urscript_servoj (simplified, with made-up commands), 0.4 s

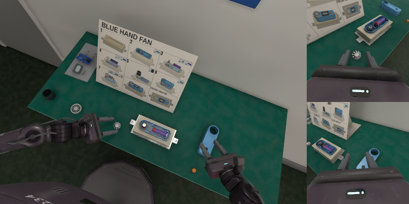R joints 44 98 -95 124 9 3 -117, 414 -292 119, 67 47 -57, 57 -82 0, 48. L joints -29 53 -24 125 -12 -17 -152, 351 106 43, 54 -58 -61, -73 -68 0, 49. Torso joints 732. Base. Camera 227 -87 776, 38 9 -92, 38 -92 6
right: servoj([0.7736, 1.7175, -1.6607, 2.1576, 0.1546, 0.0606, -2.0394])
right: rq_move(145)
left: servoj([-0.4994, 0.9304, -0.4186, 2.1787, -0.2160, -0.2899, -2.6533])
left: rq_move(141)
set_torso([0.732])
set_base([0.000, 0.000, 0.0000])

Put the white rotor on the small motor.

right: servoj([0.7731, 1.7185, -1.6616, 2.1583, 0.1565, 0.0614, -2.0405])
left: servoj([-0.3972, 0.8782, -0.4749, 2.0717, -0.2856, -0.2446, -2.6873])
set_base([0.000, 0.000, 0.0006])
